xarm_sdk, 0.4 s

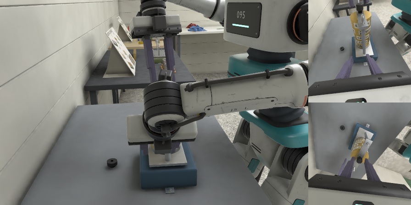R 427 108 272, -3 34 -94, -100 -9 0, 40. L 475 245 143, -13 -72 -68, -99 17 0, 52. Base. Camera 612 837 473, -20 -92 -34, -97 23 -4
right.set_servo_cartesian([426.7, 108.0, 271.8, -179.7, 20.0, -84.9])
right.set_gripper_position(265)
left.set_servo_cartesian([474.9, 244.6, 143.0, 179.7, -46.8, -99.6])
left.set_gripper_position(345)
base.move(0.0, 0.0, 0.0)

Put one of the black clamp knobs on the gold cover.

right.set_servo_cartesian([425.6, 47.3, 307.7, -179.6, 19.2, -82.2])
left.set_servo_cartesian([540.7, 194.8, 116.0, 179.6, -30.2, -95.4])
base.move(-0.1, 0.0, 0.0)
